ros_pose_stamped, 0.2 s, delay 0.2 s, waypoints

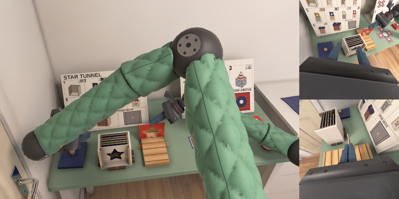R 895 224 927, 7 83 -55, 100 -9 -1, 1. L 747 536 1068, 67 -48 -56, -58 -81 0, 48. Base. Camera 68 445 1719, 77 -19 -61, -24 -97 0
right_pose: {position: {x: 0.8948, y: 0.2243, z: 0.9265}, orientation: {x: -0.652, y: -0.590, z: -0.350, w: 0.323}}
right_gripper: {position: 0.0014}
left_pose: {position: {x: 0.7470, y: 0.5359, z: 1.0680}, orientation: {x: 0.841, y: -0.269, z: 0.447, w: 0.144}}
left_gripper: {position: 0.0481}
base: {forward: 0.0000, left: 0.0000, turn_left: 0.000}

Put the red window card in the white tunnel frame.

right_pose: {position: {x: 0.8947, y: 0.2251, z: 0.9552}, orientation: {x: -0.653, y: -0.587, z: -0.347, w: 0.329}}
right_gripper: {position: 0.0004}
left_pose: {position: {x: 0.7469, y: 0.5356, z: 1.0683}, orientation: {x: 0.839, y: -0.269, z: 0.451, w: 0.141}}
base: {forward: -0.0006, left: -0.0003, turn_left: 0.000}
